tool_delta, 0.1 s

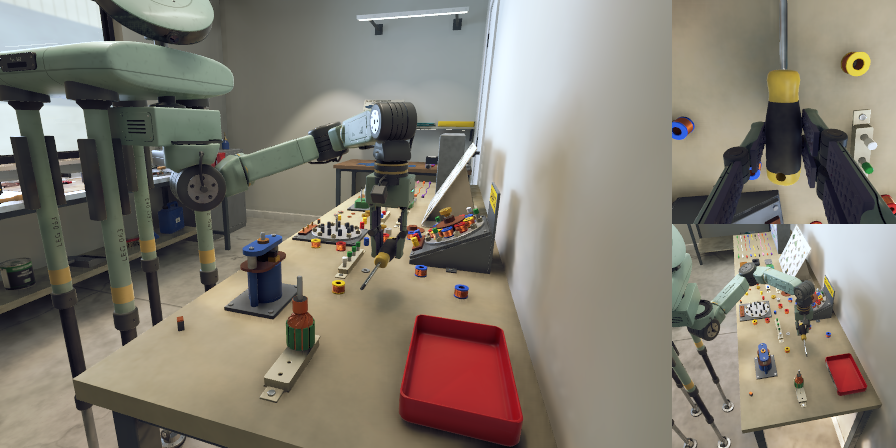R 109 239 705, 2 100 5, -91 0 41, 32. Base. Camera 331, 0 26 97, 100 -1 0

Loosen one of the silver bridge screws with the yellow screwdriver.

R534490453502489520495 B500500500
